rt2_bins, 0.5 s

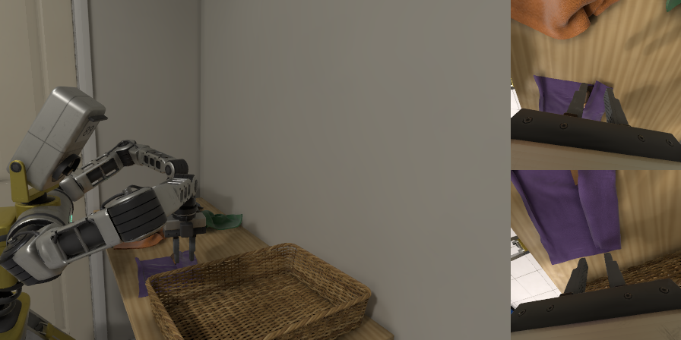R 394 -150 87, 0 0 -100, 100 -6 0, 30. L 422 66 87, -1 0 -100, 100 -5 -1, 30. Base. Camera 181 -1028 532, 43 88 -21, 90 -43 4

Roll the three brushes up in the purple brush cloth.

0 129 128 129 128 128 128 186 131 125 114 126 128 125 195 128 128 128
